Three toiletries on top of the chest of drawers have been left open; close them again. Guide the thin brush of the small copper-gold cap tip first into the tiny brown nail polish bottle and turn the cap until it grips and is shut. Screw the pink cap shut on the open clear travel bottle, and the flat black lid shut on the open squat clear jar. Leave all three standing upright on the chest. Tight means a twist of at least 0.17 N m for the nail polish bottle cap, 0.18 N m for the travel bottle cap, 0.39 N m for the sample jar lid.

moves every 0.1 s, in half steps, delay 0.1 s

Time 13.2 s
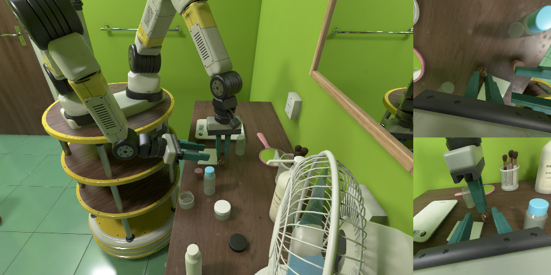C535 R501627404590534528530500404045e417518380 L515634408500600500400500491016e474500452

L500502502500580500500
L500500500500596500500
L498500500500598500500
L498500500498600500500e536508526
L498498500498590500500e536508526
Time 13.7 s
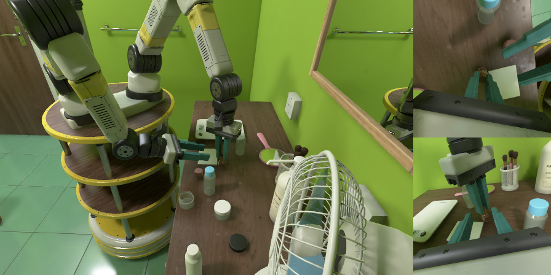C535 R501627404590534528530500405045e417518380 L515635408500600501418500558016e480501455

L498484502500542500500
R500500502 L498470502500488500500
R509502505 L498464500500448500500
R521506509 L498464500500428500500
R538514513 L500468502500434500500
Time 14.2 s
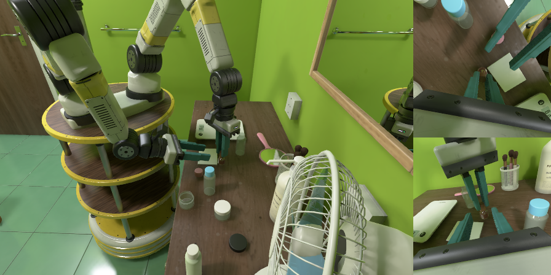C535 R502627405590534528530500405045e418519380 L515630408500600500432500573016e480499460

R551518518 L500474502500450500500
R546518516 L500484502500472500500
R538512513
R530510510
R523508509
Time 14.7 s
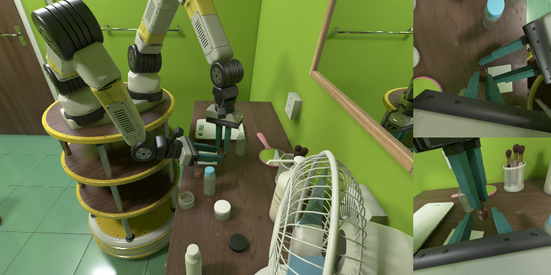C535 R513631408590534528530500405045e426524381 L515625408500600500409500542016e476496460

R511504505
hold
hold
R498498500500500500467
hold
hold
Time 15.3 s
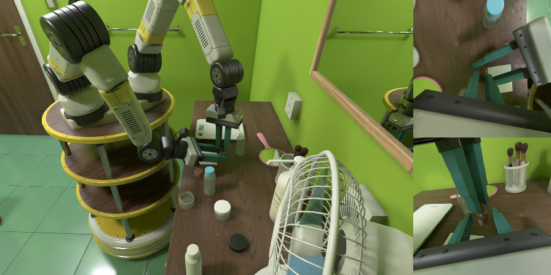C535 R517633409590534528530500405045e429526382 L515625409500600500409500542016e476496460

hold
hold
hold
L498498500500524500500
L498500500500564500500
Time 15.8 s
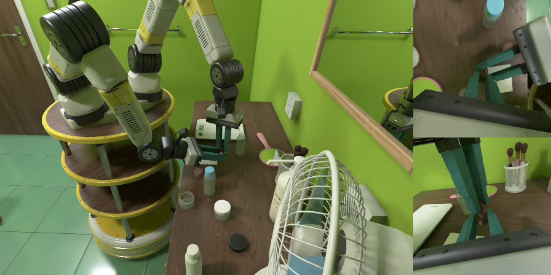C535 R517633409590534528530500405025e429526382 L515625409500600500410500544016e476496460

L498500500500590500500
L498498502500598500500
L498498502500598500500e533510522
L498500502500598500500
L498500502500598500500
